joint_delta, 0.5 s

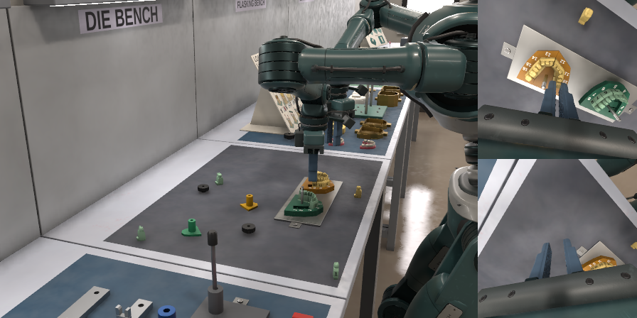R joints 107 43 -122 128 -92 67 -152, 339 -159 946, -1 0 -100, -80 60 0, 22. L joints 92 18 -111 111 85 -71 107, 350 27 907, -2 0 -100, -24 97 0, 7. Torso joints 441. Base. Camera 100 1180 1355, 34 -88 -33, -93 -36 -1

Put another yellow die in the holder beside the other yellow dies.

L500500500500500500500515 B500500500
